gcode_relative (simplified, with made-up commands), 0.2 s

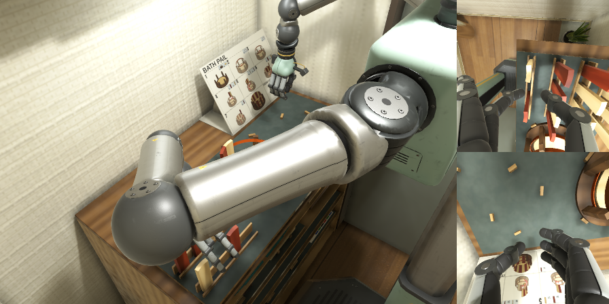R 562 -259 200, 0 0 -100, 3 100 0, 24, tips 0 -22 145, 23 20 146, 0 20 146, -23 20 146. L 349 400 182, -12 -1 -99, 99 6 -12, 26, tips 0 22 145, 23 -97 134, 0 -21 146, -23 -102 130. Base. Camera -62 683 951, 51 -52 -68, -74 -67 -5

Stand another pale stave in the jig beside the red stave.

T1 G91 G1 X0.0 Y0.0 Z0.0 A0.0 B0.0 C0.0 S24.2
T2 G91 G1 X-8.6 Y13.8 Z-9.1 A-0.1 B-0.1 C-0.4 S26.0
